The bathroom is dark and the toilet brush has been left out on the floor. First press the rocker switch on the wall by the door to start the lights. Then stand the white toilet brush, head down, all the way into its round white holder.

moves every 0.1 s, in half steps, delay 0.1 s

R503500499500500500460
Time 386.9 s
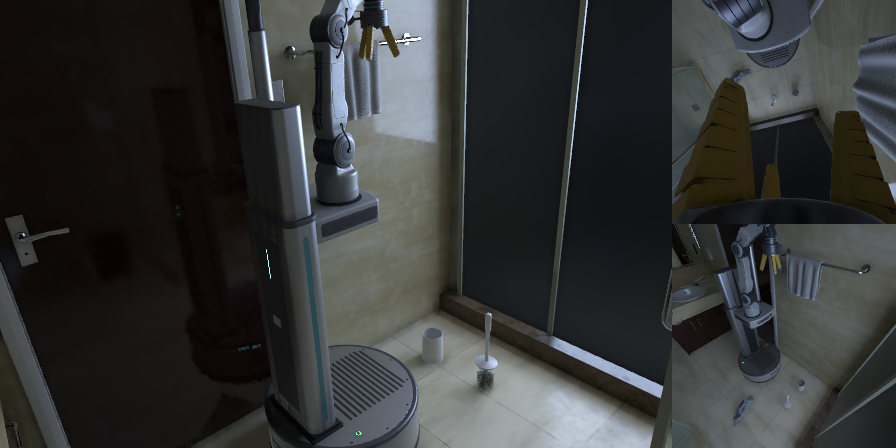C522 R534525671500600500439500579101e499500628

R490504501503500499460
R469510506507502495460
R447516509513502494500
R430520511518502492460
R420522515522502494460
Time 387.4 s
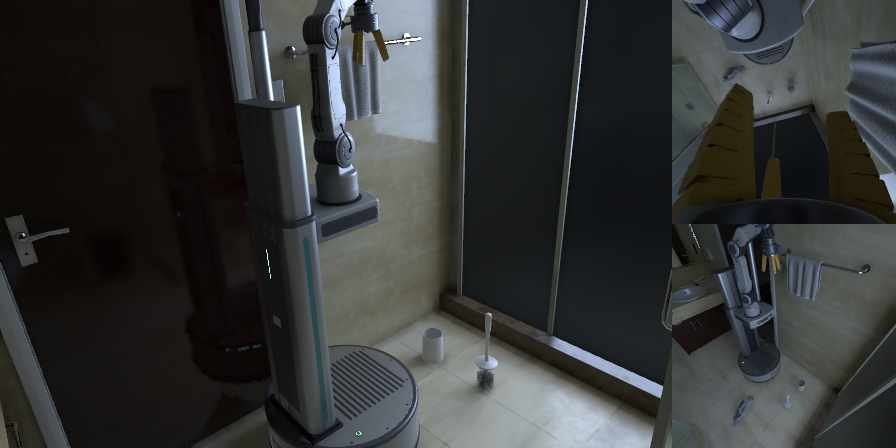C522 R523528673505599509439496580081e492500617

R414524518524502498460
R410528520526502503460
R408528521526500508460
R406528520528500511460
R407530518528498516460
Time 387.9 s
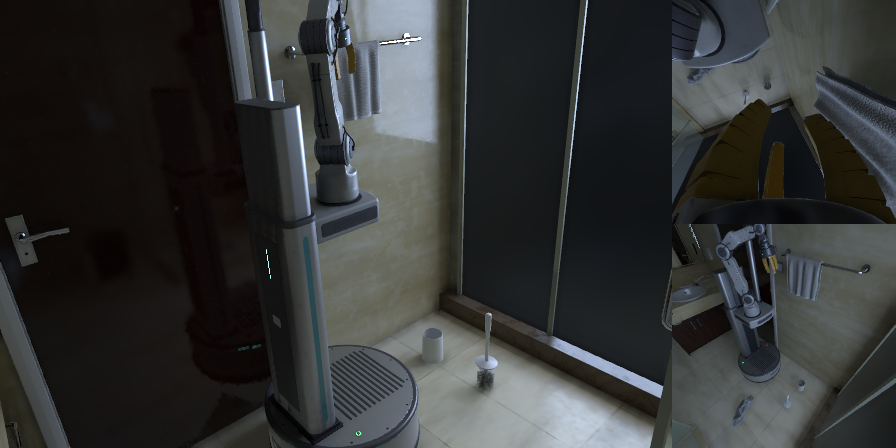C522 R500536678503595532441476577039e493504597

R406532516526496519461
R406532516524494523500
R406532516522494526500
R409532515519494527500
R417532513517492526500
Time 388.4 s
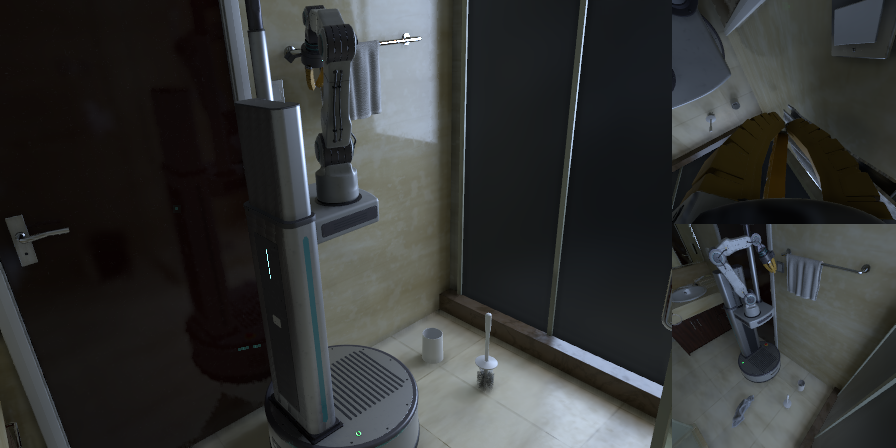C522 R476545682484585550445450567002e507508590

R422530511516492525500
R432526510514494524500
R445522508511494520500
R455518507509494517500
R465514505506496513500
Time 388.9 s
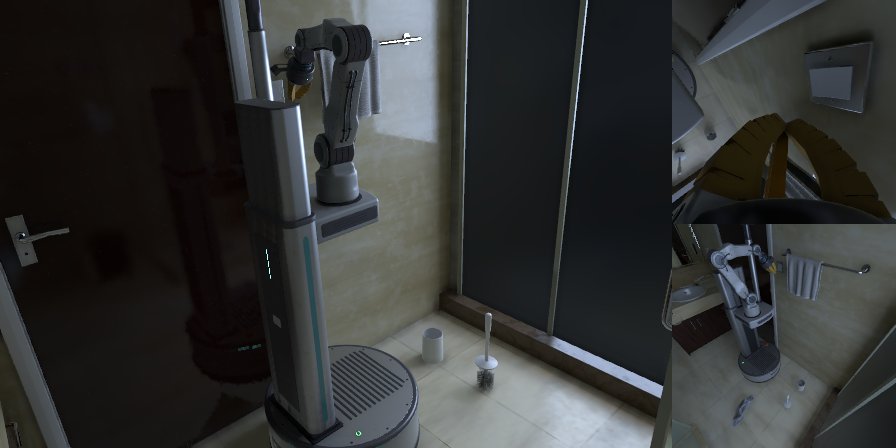C522 R460552685466574559453433557001e514508592

R479508504505496507500
R493502501502498504500
hold
hold
hold
hold
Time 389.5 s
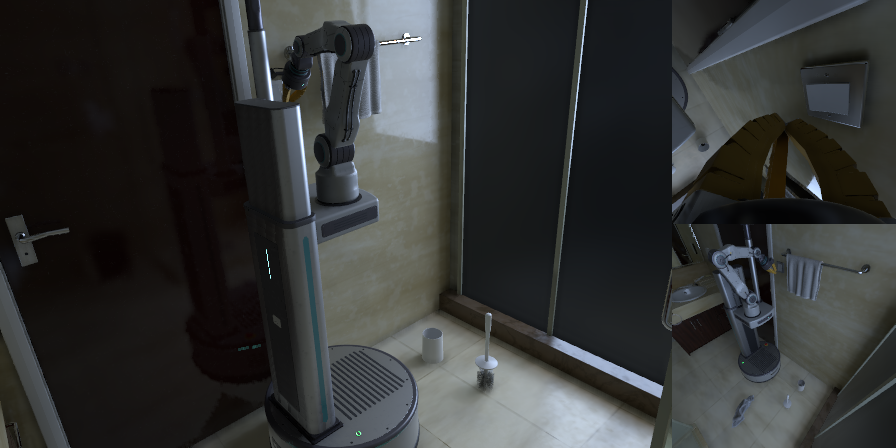C522 R457553685463571560455430555001e515508593

hold
R506500501
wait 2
R502500504502500501500
R494504510507498504500
R486510520515496506500
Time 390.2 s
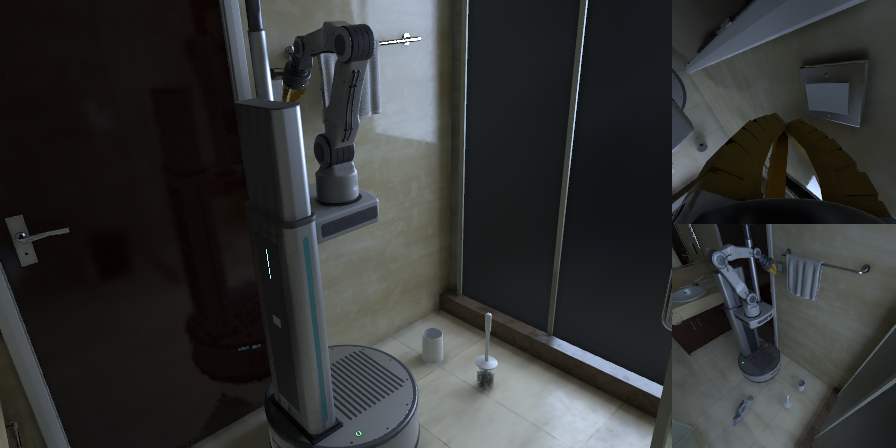C522 R457553686462570561455429554001e515508593

R480512528520494509500
R477512528520494509500
R476508530515496506500
R476506530510498506500
R480502528
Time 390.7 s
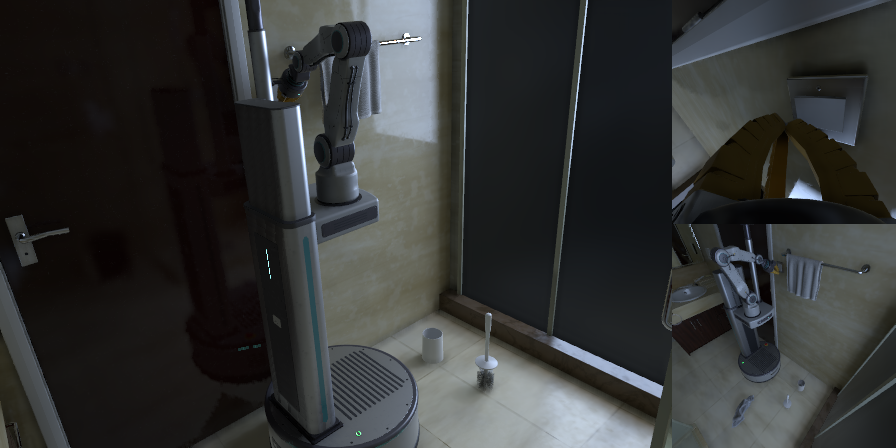C522 R450556694455557569458419540001e513506597

R485500522
R489498519
R489498519
R489498519
hold
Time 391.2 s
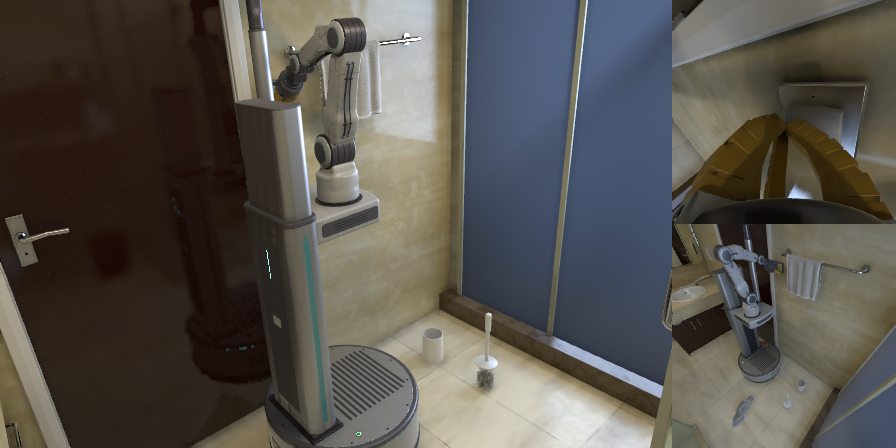C522 R447556697454556569458418539000e510504602

R491498516
R491498516500500500500
R495498513499502502540
R514500499495506502540
R539504483490512501540
R572514474487516495540
R596524469485520487540
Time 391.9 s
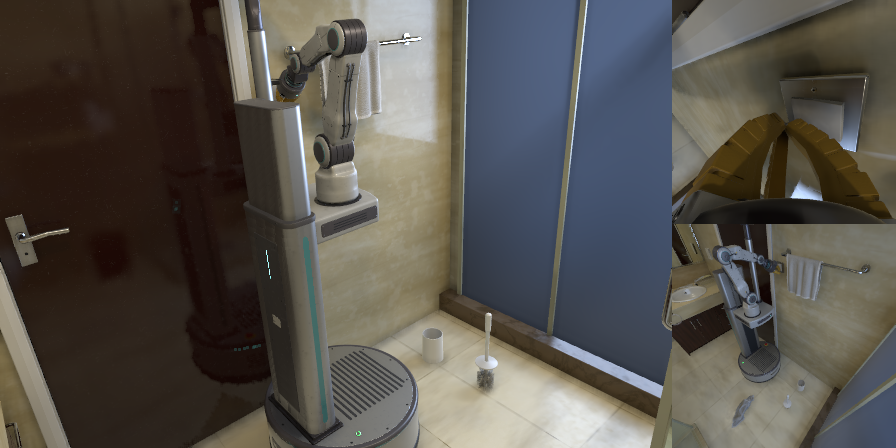C522 R450557696457558569461419544005e511505599

R604532474483520481540
R607538482483522477538
R608544488484520475500
R606546491483520474500
R607546494482520476500
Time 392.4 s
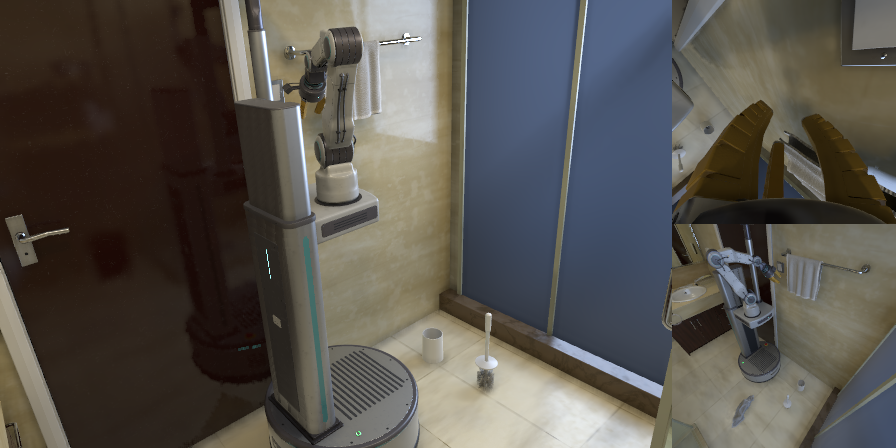C522 R476566689481573566458433561048e507509586

R609548495481520477500
R609552495480518479500
R608554497479516481500
R608554497479516484500
R609554495480514486500
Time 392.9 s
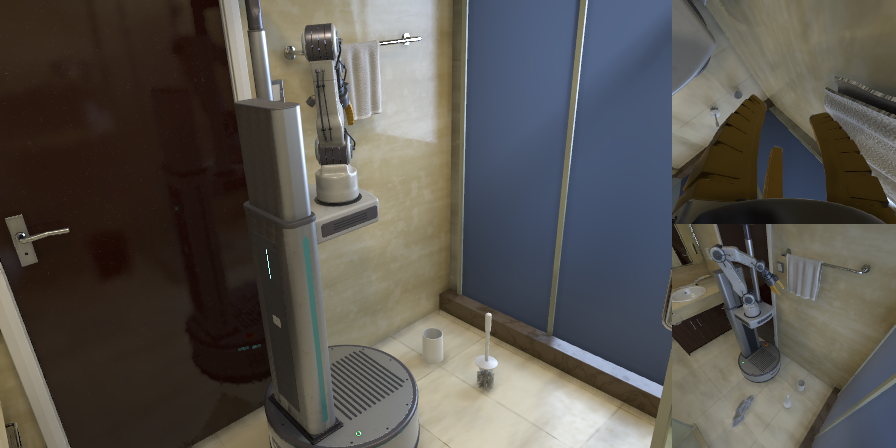C522 R505581688508586551459456580061e490504598

R607556494481514489500
R605558493481514494500
R603560492482512495500
R602560494484512496500
R601562493485512498500
